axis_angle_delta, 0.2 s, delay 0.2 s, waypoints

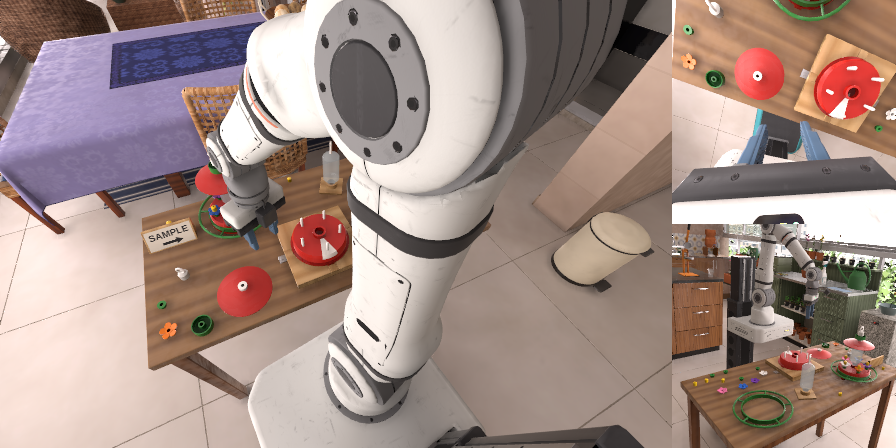R 374 59 242, 1 1 -100, 33 -94 -1, 44. Base. Head -31 52. Camera -12 111 740, 53 -32 -79, -51 -86 0

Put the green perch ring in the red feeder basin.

position: 5.8 -13.0 -4.5; rotation: -0.08 -0.01 1.00 10.7; gripper: 1.6
base: 0.1 0.0 0.0
head: 0.1 0.0
